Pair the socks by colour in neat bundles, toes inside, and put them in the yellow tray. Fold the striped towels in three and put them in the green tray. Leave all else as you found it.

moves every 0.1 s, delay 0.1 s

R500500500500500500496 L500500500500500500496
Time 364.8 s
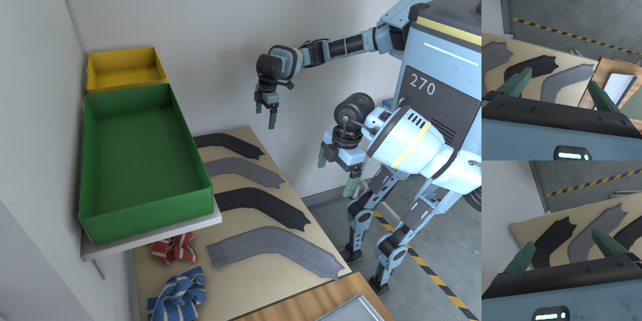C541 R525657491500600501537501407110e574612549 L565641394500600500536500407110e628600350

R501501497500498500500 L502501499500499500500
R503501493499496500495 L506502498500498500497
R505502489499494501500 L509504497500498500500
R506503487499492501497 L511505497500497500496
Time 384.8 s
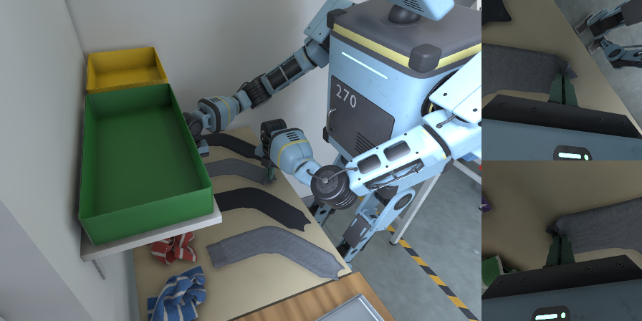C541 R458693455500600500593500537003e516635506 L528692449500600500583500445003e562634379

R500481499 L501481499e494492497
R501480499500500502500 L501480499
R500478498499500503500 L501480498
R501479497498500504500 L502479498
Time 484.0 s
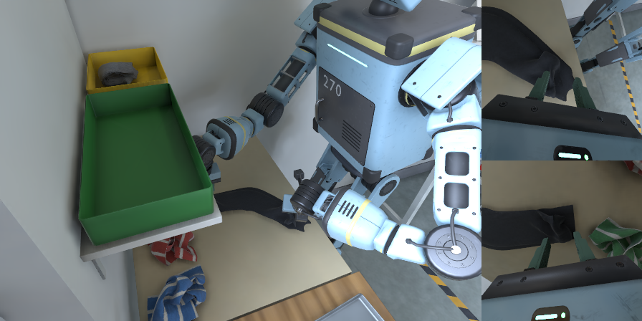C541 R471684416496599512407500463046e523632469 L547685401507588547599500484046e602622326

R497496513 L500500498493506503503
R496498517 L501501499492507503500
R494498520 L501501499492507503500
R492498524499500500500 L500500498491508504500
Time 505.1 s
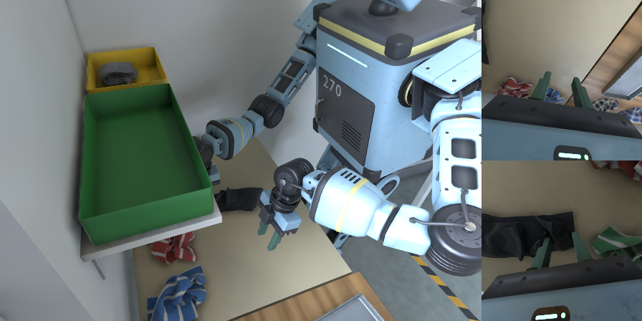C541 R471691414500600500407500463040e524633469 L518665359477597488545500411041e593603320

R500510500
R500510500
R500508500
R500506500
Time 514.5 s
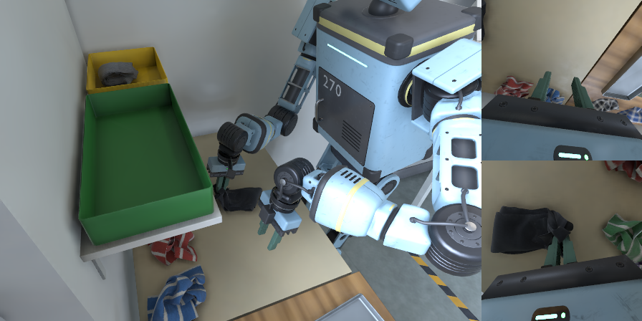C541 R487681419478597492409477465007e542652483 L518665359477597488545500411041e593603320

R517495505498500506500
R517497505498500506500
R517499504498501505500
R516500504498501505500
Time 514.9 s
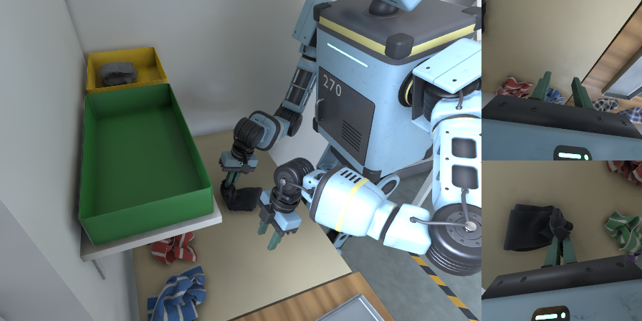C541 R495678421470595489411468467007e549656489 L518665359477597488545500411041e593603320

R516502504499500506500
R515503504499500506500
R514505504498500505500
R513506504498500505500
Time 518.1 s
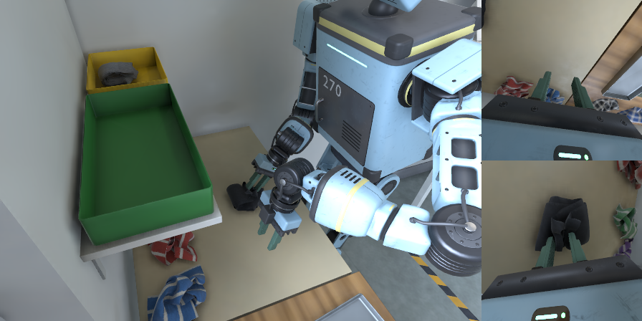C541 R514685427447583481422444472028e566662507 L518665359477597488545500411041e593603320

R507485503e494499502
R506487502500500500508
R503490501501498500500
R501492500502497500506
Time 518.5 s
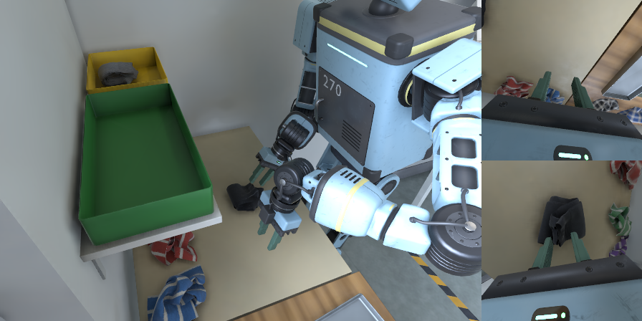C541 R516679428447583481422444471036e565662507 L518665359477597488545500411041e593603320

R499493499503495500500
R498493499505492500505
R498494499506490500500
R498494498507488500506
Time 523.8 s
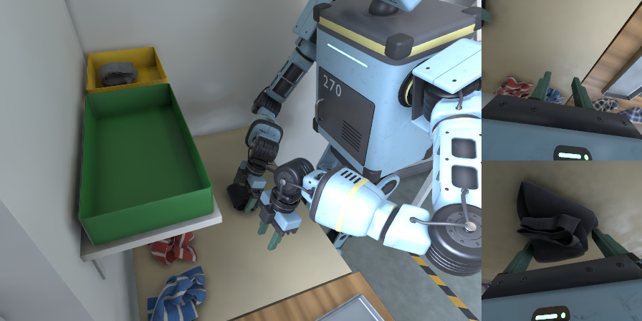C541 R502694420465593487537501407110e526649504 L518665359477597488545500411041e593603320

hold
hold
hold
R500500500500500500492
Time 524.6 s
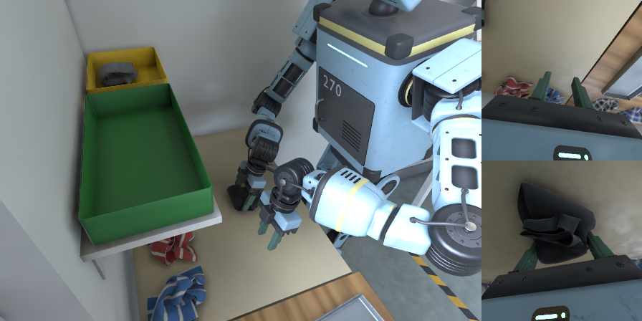C541 R502694420465593487537501407083e526649504 L518665359477597488545500411041e593603320

hold
R500500500500500500490
R500500500500500500490
hold
hold
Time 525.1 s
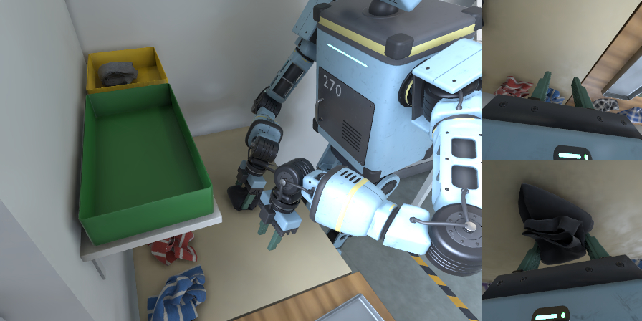C541 R502694420465593487537500407073e526649504 L518665359477597488545500411041e593603320

R500500500500500500491
hold
hold
hold
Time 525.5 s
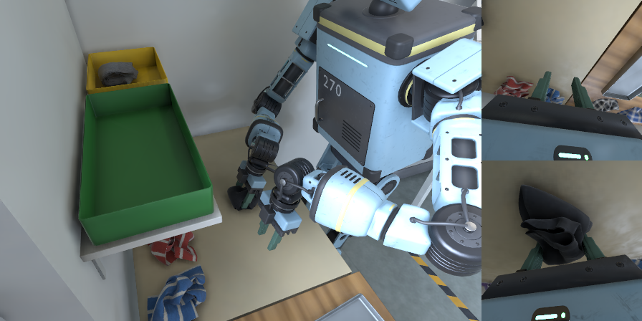C541 R502694420465593486537500407064e526649504 L518665359477597488545500411041e593603320

R499500500500500500492
hold
hold
hold
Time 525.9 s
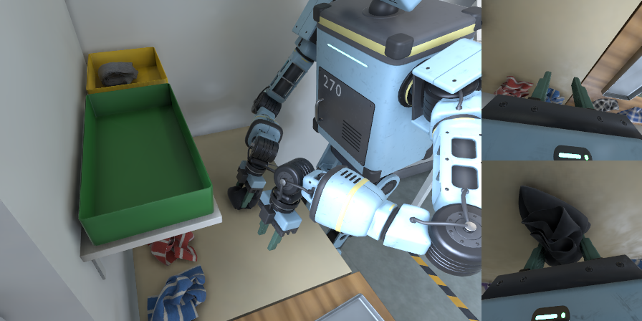C541 R502694420465593486537500407057e526649504 L518665359477597488545500411041e593603320

R500500501500500500490
R500500501500500500490
hold
hold
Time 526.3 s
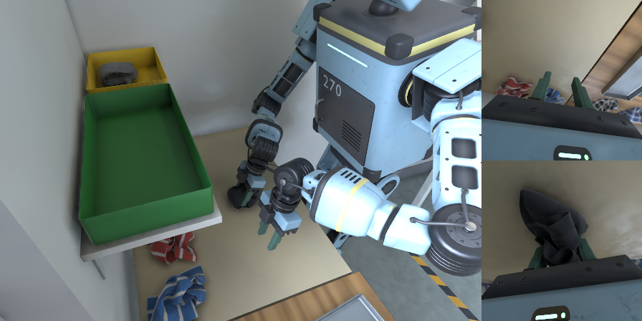C541 R502694420465593486537500407047e526649504 L518665359477597488545500411041e593603320

R500501499500500500492
hold
R500500500
hold
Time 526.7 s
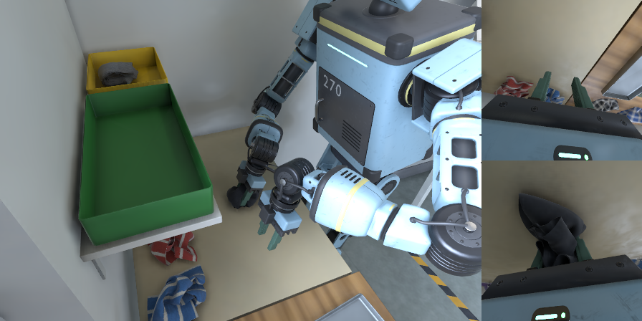C541 R502694420465593486537500407039e526649504 L518665359477597488545500411041e593603320

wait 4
R500497500
R500494500
R499491499
R498488499499500501500
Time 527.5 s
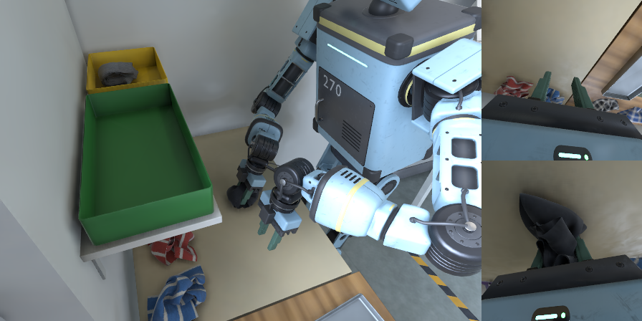C541 R502692420465593486537500407039e526649504 L518665359477597488545500411041e593603320

R498486499
R498485500
R498484499500500501500
R497483499
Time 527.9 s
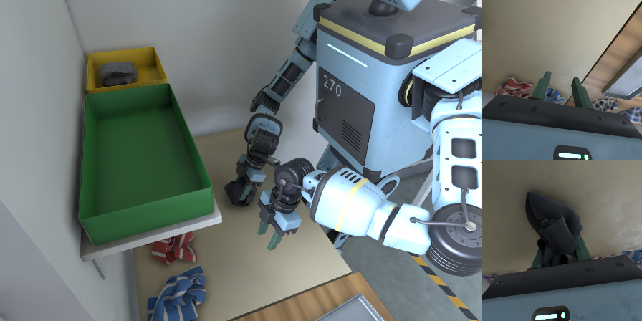C541 R501685420464592486537500407039e524648503 L518665359477597488545500411041e593603320

R497483498499500501500
R497483498499500502500
R496481498499500503500
R494478498499500504500e491493497
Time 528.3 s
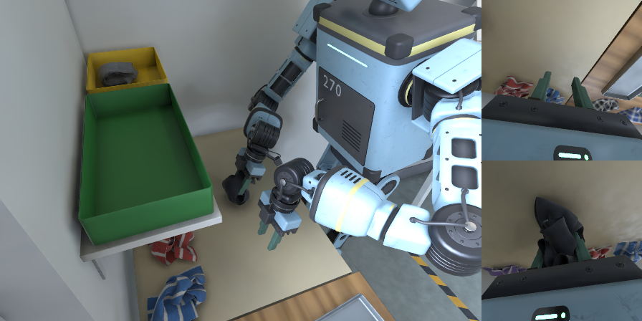C541 R499677419461591484537500407039e522646502 L518665359477597488545500411041e593603320

R492476497498500505500e490492497
R491474497498500507500e491493497
R490472497497500508500e491493497
R490473497497500508500
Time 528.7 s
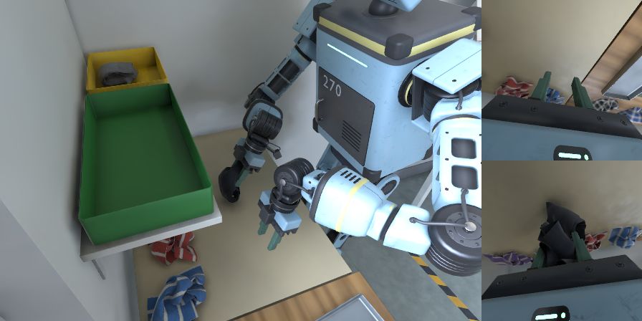C541 R496665418453586481537500407039e518643501 L518665359477597488545500411041e593603320

R490475496497500508500
R491478496498500507500
R493484498498500505500
R496490499499500504500
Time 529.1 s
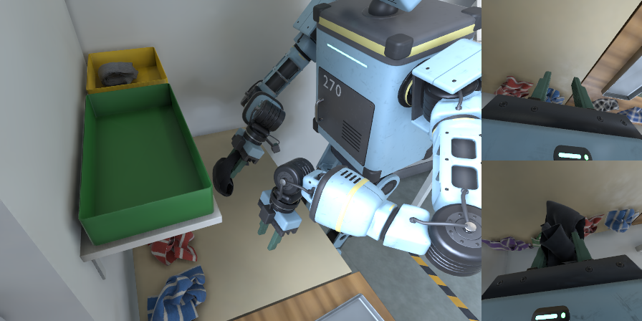C541 R492656416444580477537500407039e516640499 L518665359477597488545500411041e593603320

R498495499
hold
hold
hold
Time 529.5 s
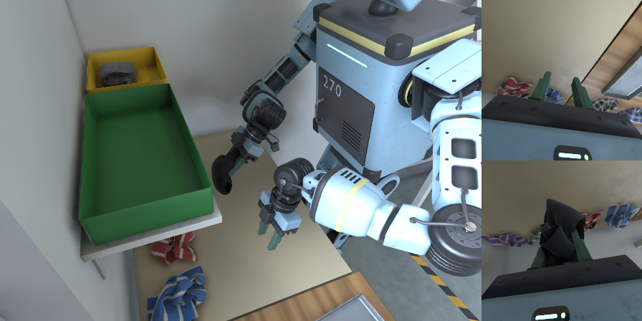C541 R491655416443579477537501407039e515640499 L518665359477597488545500411041e593603320

hold
hold
hold
hold
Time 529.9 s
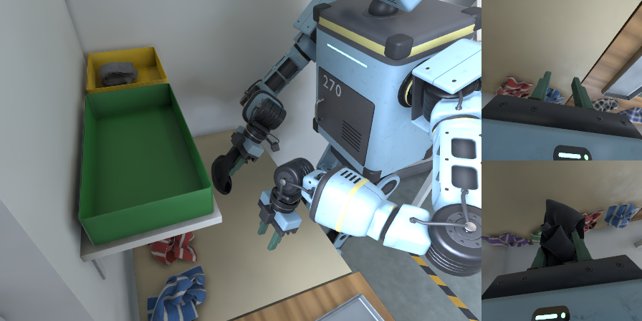C541 R491655416443579477537500407039e515640499 L518665359477597488545500411041e593603320

hold
hold
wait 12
R500499500
R498494500499500502500
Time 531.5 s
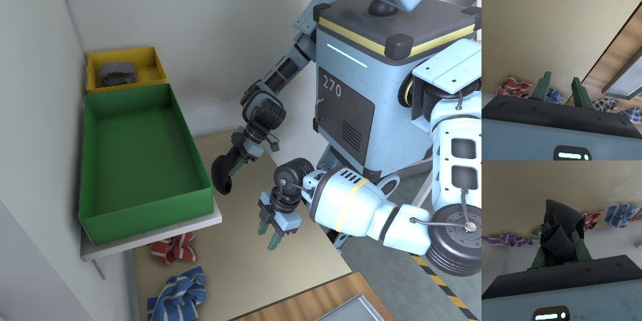C541 R491655416443579477537500407039e515640499 L518665359477597488545500411041e593603320

R496489499498500503500
R495485499498500505500
R495481499498500506500
R494478499498500506500
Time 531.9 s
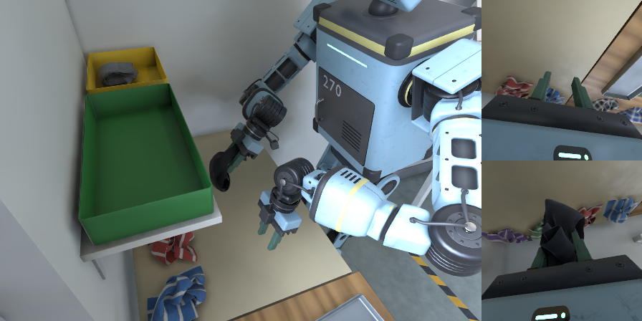C541 R490649415438575475537500407039e514638499 L518665359477597488545500411041e593603320

R493476499498500507500e491490498
R493475499497500507500e490489498
R493473499497500507500
R492472500497500507500
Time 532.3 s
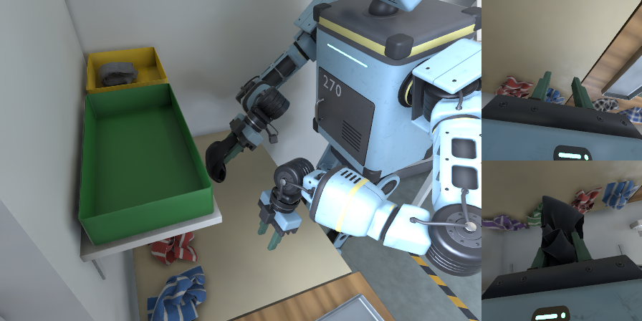C541 R487639415431567472537500407039e510634498 L518665359477597488545500411041e593603320

R492471499497500507500
R493471500498501507500
R493471500498500507500
R493473500498500506500
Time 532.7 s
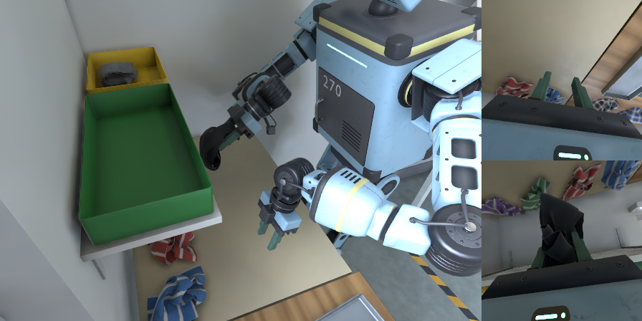C541 R483626415424558470537500407039e506630496 L518665359477597488545500411041e593603320

R493473500498500505500e491486497
R494473500498500504500e491485497
R494474501499500504500
R494473501499500504500
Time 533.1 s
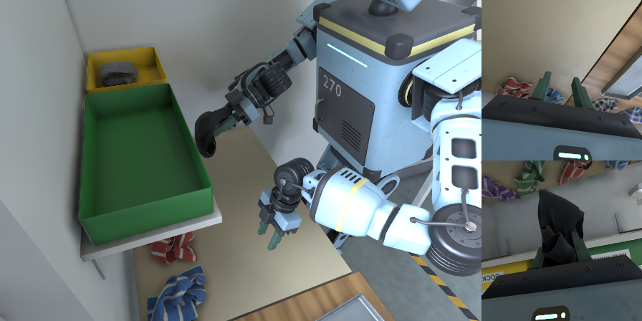C541 R480614415421552468537500407039e503624494 L518665359477597488545500411041e593603320

R495472502499500503500
R495471503499500503500
R495470503499500503500
R495470503499500503500e491483496
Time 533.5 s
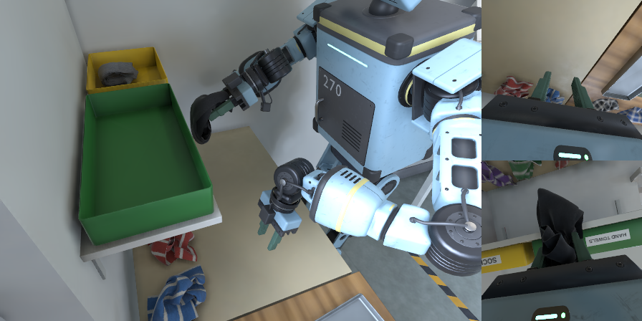C541 R478601415418547467537500407039e500618492 L518665359477597488545500411041e593603320

R495470503499500503500e491482497
R494471504499500503500e493483497
R494471504499500502500e494484498
R494474505499500502500e494485498
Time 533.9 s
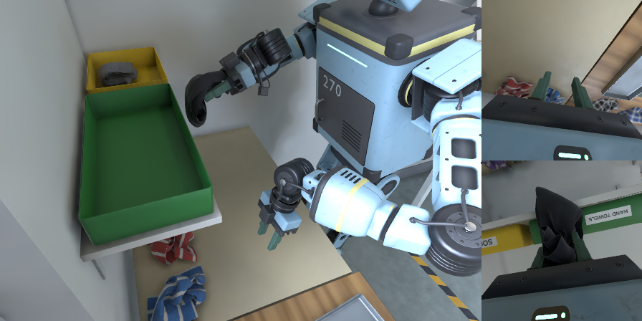C541 R475588417416543467537500407039e497610490 L518665359477597488545500411041e593603320

R493474505499500503500e494486499
R492476505499500503500e494487501
R492477505499500503500
R491480505499500503500
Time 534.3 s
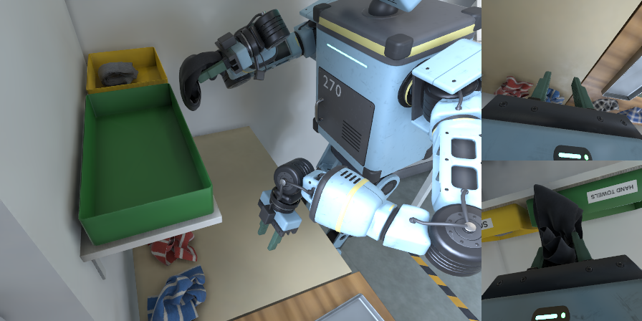C541 R472577419415539466537500407039e494604491 L518665359477597488545500411041e593603320

R491482505499500503500
R490485507499500501500
R488487507500500498500
R485487508501500496500
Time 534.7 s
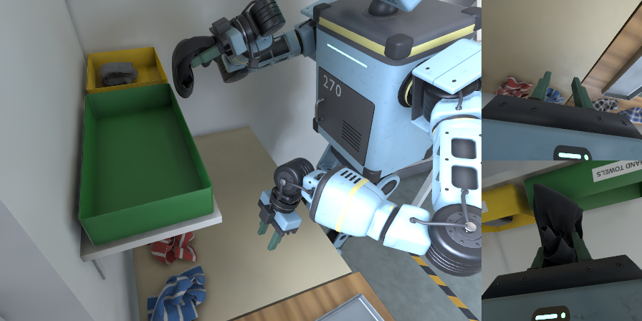C541 R468570421414537466537500407039e493601492 L518665359477597488545500411041e593603320

R483487509502500496500
R481489511502500496500
R479489512501500496500
R478490513501500496500
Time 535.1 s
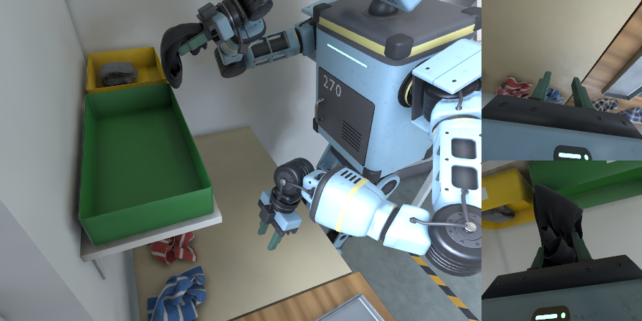C541 R459564425416544467537500407039e491596494 L518665359477597488545500411041e593603320

R478492512502500496500
R479493512502500496500
R479494513501500496500
R480496512501500495500
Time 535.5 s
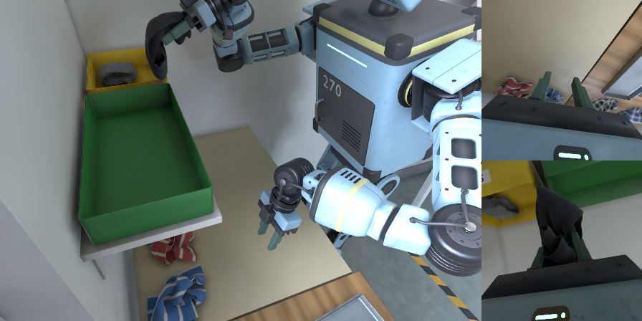C541 R449561431419550468537500407039e490592497 L518665359477597488545500411041e593603320

R483498511502500495500e498491508
R491499506
R497500502
R500501500
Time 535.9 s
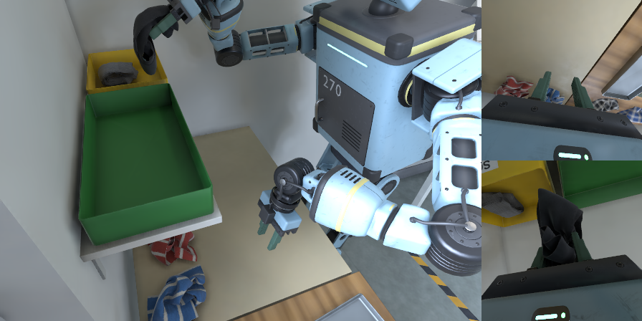C541 R443560434422555469537500407039e489590499 L518665359477597488545500411041e593603320

hold
hold
hold
hold
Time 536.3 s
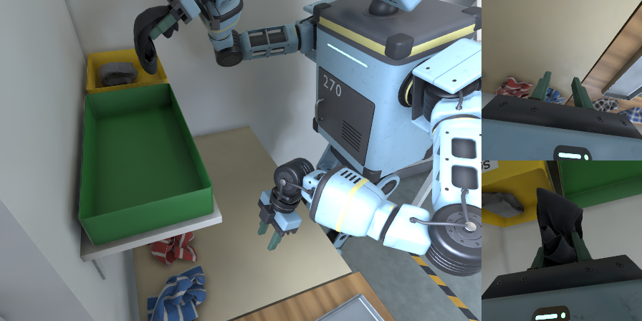C541 R443560434422555469537500407039e489590499 L518665359477597488545500411041e593603320

R494501505501500498500
R487503510502500495500
R484504513502500494500
R484506513502499494500
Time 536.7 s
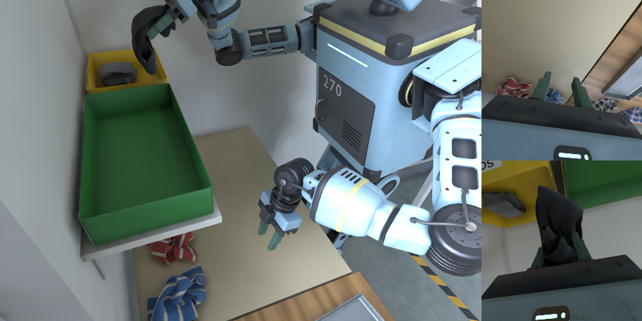C541 R440561437425559471537500407039e489588501 L518665359477597488545500411041e593603320

R485508513502499493500
R486508513502500493500
R487509512503500494500
R489510510503500494500
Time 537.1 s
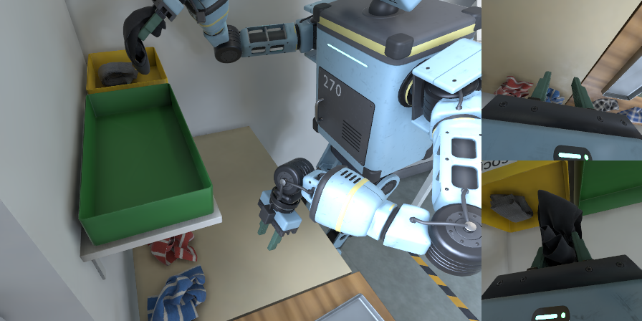C541 R433564443431567472537500407039e488587503 L518665359477597488545500411041e593603320

R491510508502500493500
R493510506502500493500
R494512504502500494500
R495514503502500495500
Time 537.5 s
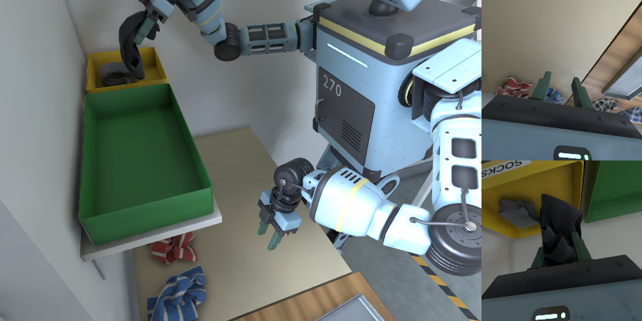C541 R429569446439575475537500407039e488586503 L518665359477597488545500411041e593603320

R497516503502500495500
R498518503502500494500
R497519502502500494500
R497520501502500495500
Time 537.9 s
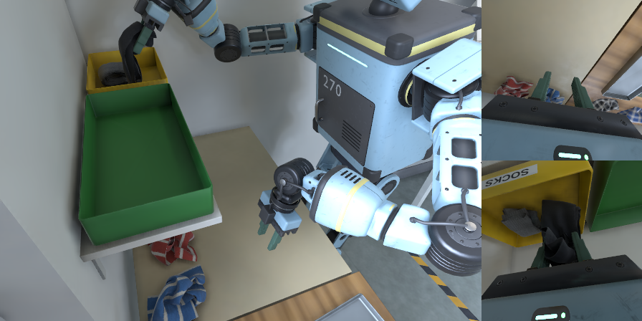C541 R427576448445581478537500407039e488588503 L518665359477597488545500411041e593603320

R497519501502500496500
R497518500502500496500
R495515498502500495500
R493515497502500495500
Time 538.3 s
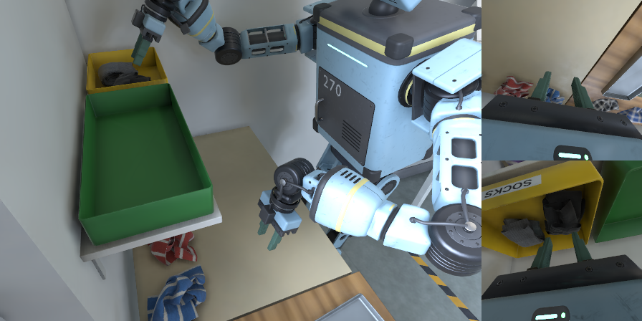C541 R426585448451585480537500407039e489590502 L518665359477597488545500411041e593603320

R491513496501500496500
R489513496501500496500
R488512495501500497500
R487512495501500497500
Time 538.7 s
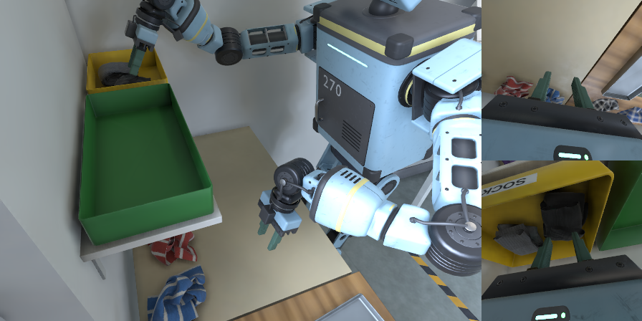C541 R421591446457588482537500407039e489588498 L518665359477597488545500411041e593603320

R487511495501500498500
R488510495501500499500
R490510496
R491510497
